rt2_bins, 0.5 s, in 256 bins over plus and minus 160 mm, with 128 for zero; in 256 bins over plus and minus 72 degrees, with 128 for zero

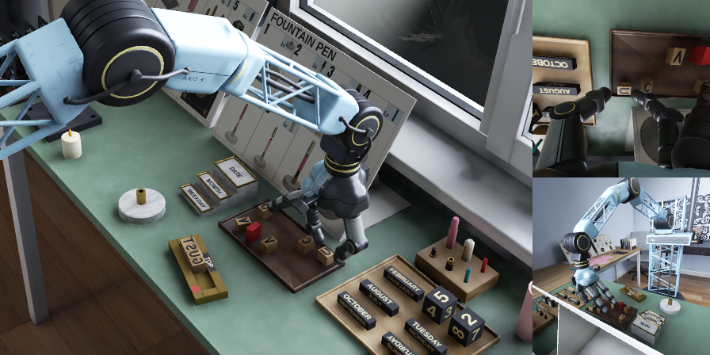R 905 -118 51, 0 3 -100, -2 100 3, 33, tips 0 -29 176, 30 125 156, 0 27 178, -30 125 156. Camera 65 -954 1113, 50 61 -62, 79 -61 4

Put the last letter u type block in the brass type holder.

0 128 125 120 128 128 128 201 128 128 128 128 128 128 128 128 128 128 128 128
